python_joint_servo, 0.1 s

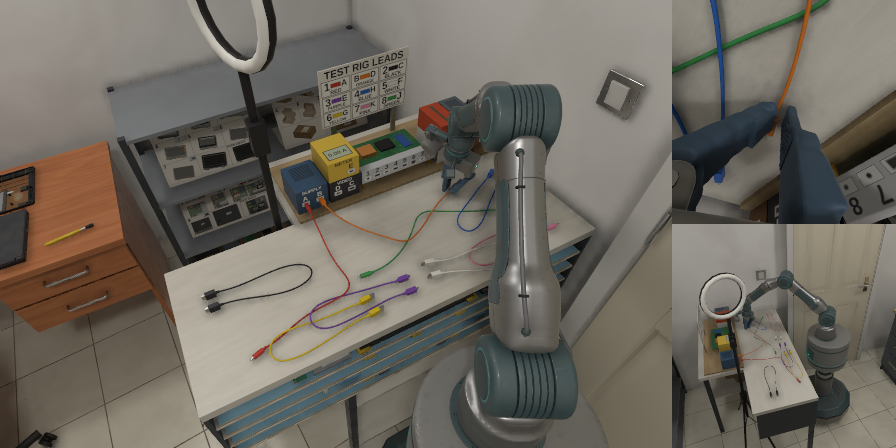R joints 30 44 86 2 42 35, 604 -323 16, 13 -5 -99, 91 41 9, 10. Torso joints 135. Base. Camera -100 351 873, 63 -27 -73, -45 -89 -6
arm.servo_j([0.520, 0.767, 1.504, 0.029, 0.734, 0.614])
arm.gripper.move(0.010)
torso.move(0.135)
base.move(0.000, 0.000, 0.000)

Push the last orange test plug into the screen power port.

arm.servo_j([0.551, 0.753, 1.552, 0.123, 0.675, 0.517])
arm.gripper.move(0.011)
